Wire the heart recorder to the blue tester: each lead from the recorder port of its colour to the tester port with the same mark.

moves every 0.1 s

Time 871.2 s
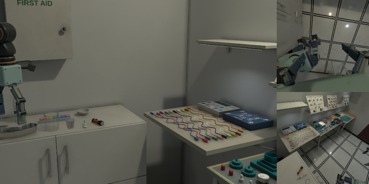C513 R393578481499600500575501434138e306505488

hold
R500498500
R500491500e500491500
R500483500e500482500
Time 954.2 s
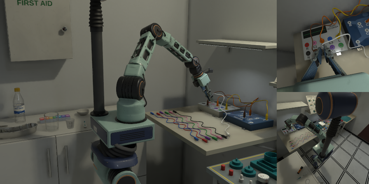C513 R613615695548585522541500409011e518513636

R499504499
R499508499
R500509499500500499500
R500508499
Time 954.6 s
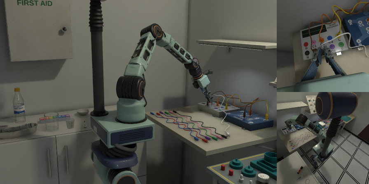C513 R613618695549585522541500409011e518514636

R500507500
R500508500
R500509500
R499511499499500501500
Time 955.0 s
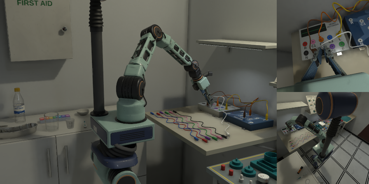C513 R613620695549584522541500409010e518515637

R499514499499500502500
R498515498499500503500
R498516498498500503500
R498515498
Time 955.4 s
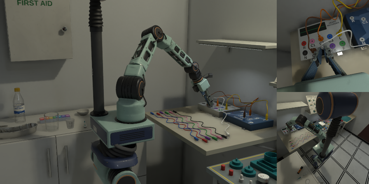C513 R613623695549584522541500409011e519516638

hold
R498511498
R498506499499500502500
R499502499499500501500
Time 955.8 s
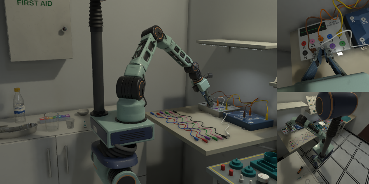C513 R613623695549584522541500409010e519516638

R499501499499500500500
hold
hold
R499500499500500501510
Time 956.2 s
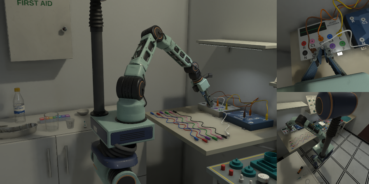C513 R613623695549584522541500409011e519516638

hold
R500500500
hold
hold
hold
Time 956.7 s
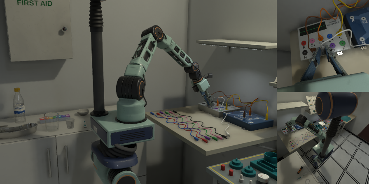C513 R613623695549585522541500409021e519516638

R498495498
R494488497
R489476495
R485466494499500500500
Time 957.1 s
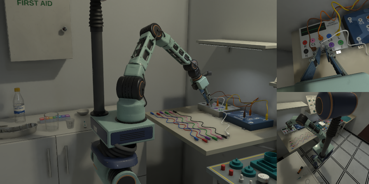C513 R610617694549584522541500409021e516512635

R484460492496498502500e481479485
R485461489492495505500e489482484
R491472480486490509500e505489485
R497485470480485512500
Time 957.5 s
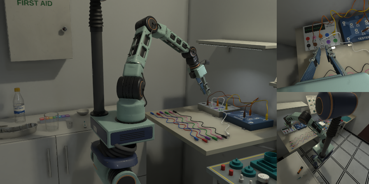C513 R604602688541590516549493413021e512504628

R500499456476482513500
R500509445475481514500
R498516436475481513500
R497520433476482512500
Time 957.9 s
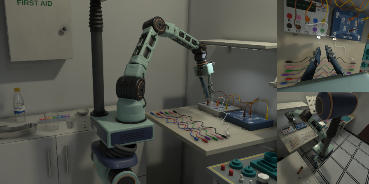C513 R604604666522597491573477436021e521505625

R496522433477484512500
R496524433477485512500
R498526434475486512500e513517512
R501526436473487513500e516526519
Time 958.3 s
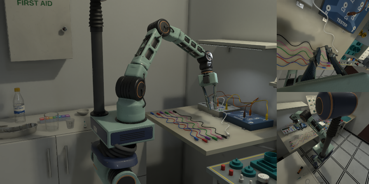C513 R602614636511592462590475464021e527509626

R506526444472488515500
R513525452471488516500
R520522466471489517500
R523518479474491516500
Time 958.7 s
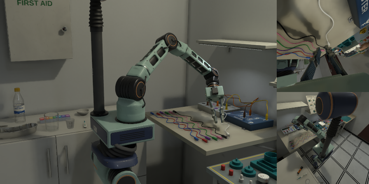C513 R606623617502573432598486487021e539529636

R520514490481493512500
R514509496488495507500
R507504499494497503500
hold
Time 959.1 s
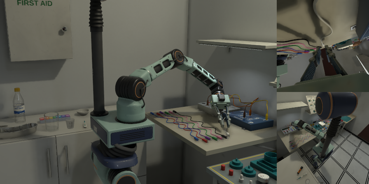C513 R614628613498553415600500498021e547547639

hold
hold
hold
hold
R500501495
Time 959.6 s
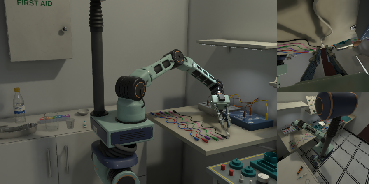C513 R614628613498553415600500498021e547547639

R500503488
R500505481
R501507479500501500500
R501510482
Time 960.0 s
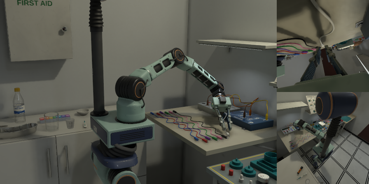C513 R614630606498553415600500497021e548545638

R500512487
R499510494
R499506498
R500503500
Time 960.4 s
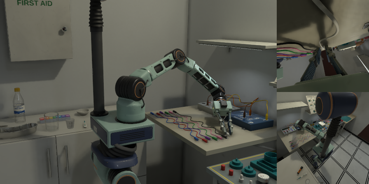C513 R614634602498553415600500497021e549546637

hold
R500502500500500500490
R500502500500500500490
R500502500501500500490
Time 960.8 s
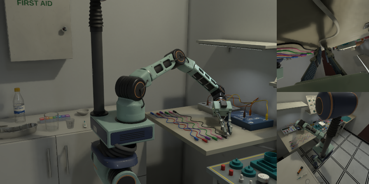C513 R614634602498553415600500497012e549547637

R501502500501500500493
R501502500500500500494
R501502500500500500494
R500502500501499500495
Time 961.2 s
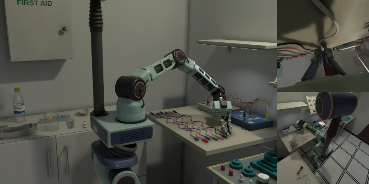C513 R614634602497553415600500497011e549547637

hold
R500502500500500500500
hold
hold
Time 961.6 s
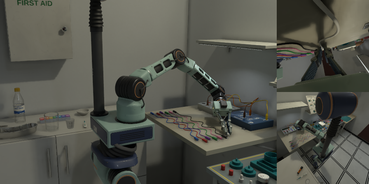C513 R614634602498553415600500497011e549546637

hold
hold
R500498500501500500500
R501494501502501499500
R502485502507504496500
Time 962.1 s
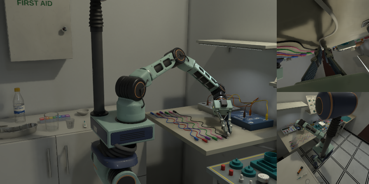C513 R614632603498555416600499496011e549545637

R504478503513507493500
R507472505521510489500
R510470508526513486500e491448472
R510469512528515485500
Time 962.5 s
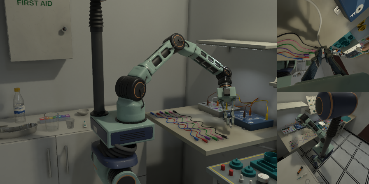C513 R617620605498579439596485477011e546526628

R510471513528515485500
R506475513528514484500
R503479513528514484500
R505482516528514484500
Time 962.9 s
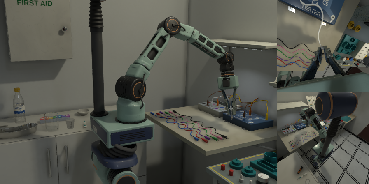C513 R620610612511597477583479449011e538505612

R511484518528514485500
R524486523528513486500
R539486527527513487500
R550489531524512489500
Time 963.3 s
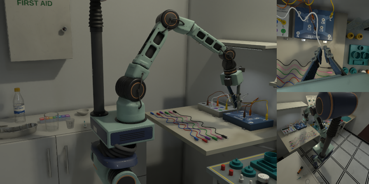C513 R632604622529595512567489426011e534497600

R555493532521510489500
R548503526516507491500
R538514520513506492500
R522524512509504495500
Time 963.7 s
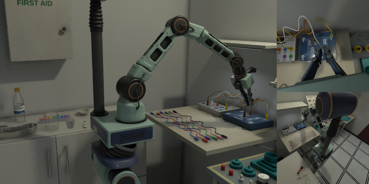C513 R650605632541587527557498418011e545504597

R509528505e516512498
R502523502501500499500e510509500
R500514501e506505500
R499507500e503503500
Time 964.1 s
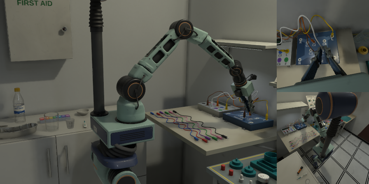C513 R652614634544585530556500417011e550507596

Re501501500
hold
hold
hold
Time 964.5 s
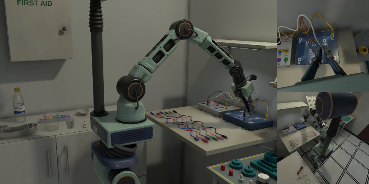C513 R652615634544585530556500417011e550508596

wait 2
R500504500501500500500
R500508500502500500500
R500509500
R499507501
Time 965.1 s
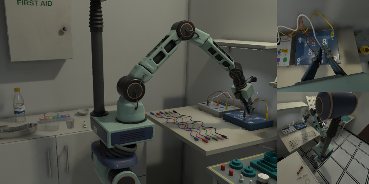C513 R652617634544584531556501417011e552508595

R500507500
R500508500
R500509500
R499511499500500501500
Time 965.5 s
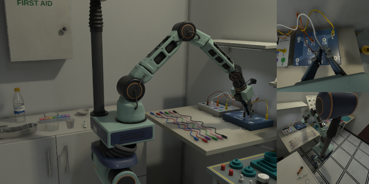C513 R652620634544584532556501417011e553509594

R499514499499500502500
R498514499499500503500
R498516499498500503500
R498515499
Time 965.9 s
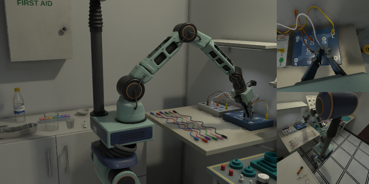C513 R652622634543584531556502417011e554511594

hold
R498511499
R498506499499500502500
R499502499500500500500
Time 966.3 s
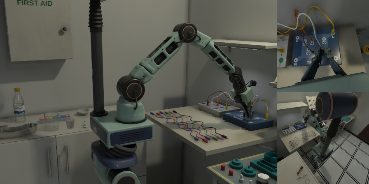C513 R652622634544584531556502417011e554511594

R499501499
hold
hold
R499501500500500501510
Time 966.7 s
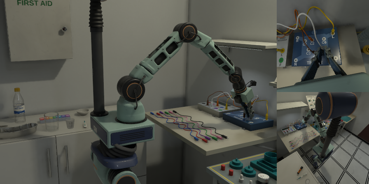C513 R652622634544584532556502417011e554510594

hold
hold
R500499500
hold
